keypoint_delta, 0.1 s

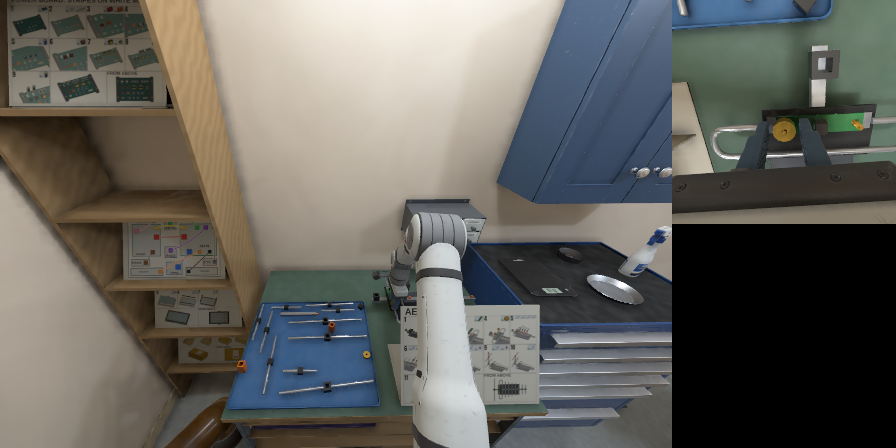R 238 743 628, 0 100 0, -5 0 100, 33. Base. Camera 1619, 0 51 86, 100 0 0

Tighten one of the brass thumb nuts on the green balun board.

R500500500499500533502500468 B500500500
